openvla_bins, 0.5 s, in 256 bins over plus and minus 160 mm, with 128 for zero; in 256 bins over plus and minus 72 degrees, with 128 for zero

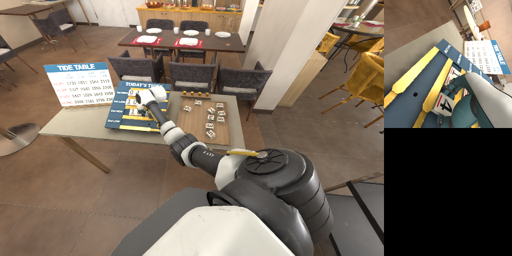R -271 -93 815, 1 31 95, -100 -8 3, 38, tips 14 18 124, 24 70 125, 6 71 125, -10 43 56, -22 42 51. Base. Head -40 50. Camera 674, 2 -62 -78

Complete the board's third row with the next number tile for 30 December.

151 121 101 127 136 138 134 129 125 128 128 134 128 128 135 128 128 126 134 128 127 131 128 128 128 128 128
